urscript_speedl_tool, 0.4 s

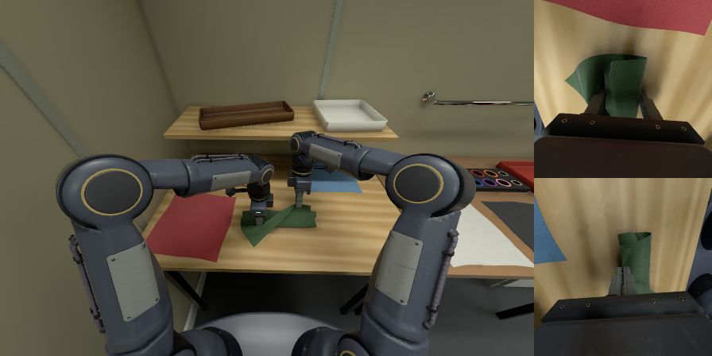R 114 499 415, 0 97 -24, -2 -24 -97, 2. L -25 534 377, 0 100 0, 2 0 100, 57. Base. Head 0 42. Camera 549, 0 67 74, 100 0 0

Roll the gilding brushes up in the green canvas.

speedl(in_tool([-0.002, -0.001, 0.002, 0.00, 0.00, 0.00]), a=5) # right
rq_move(248) # right
speedl(in_tool([0.000, 0.000, 0.000, 0.00, 0.00, 0.00]), a=5) # left
rq_move(134) # left
set_base([0.000, 0.000, 0.000])
set_head([0.00, 0.00])
